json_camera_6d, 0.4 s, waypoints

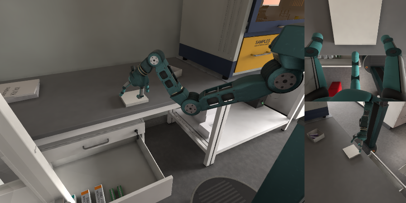R -73 -25 869, -9 74 66, 99 13 -1, 100, tips 0 -92 149, 69 40 155, 2 -1 144. Camera 1338, 0 -85 -52
{"arm": {"position": [-0.073, -0.025, 0.869], "rotation": [0.095, -0.654, 0.750, 0.991, 0.131, -0.011], "gripper": 0.100, "thumb": [0.000, -0.092, 0.149], "index": [0.069, 0.040, 0.155], "middle": [0.002, -0.001, 0.144]}}

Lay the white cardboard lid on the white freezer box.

{"arm": {"position": [-0.075, -0.009, 0.880], "rotation": [0.095, -0.654, 0.750, 0.991, 0.130, -0.012], "gripper": 0.109, "thumb": [0.000, -0.098, 0.147], "index": [0.075, 0.043, 0.152], "middle": [0.002, -0.001, 0.144]}}
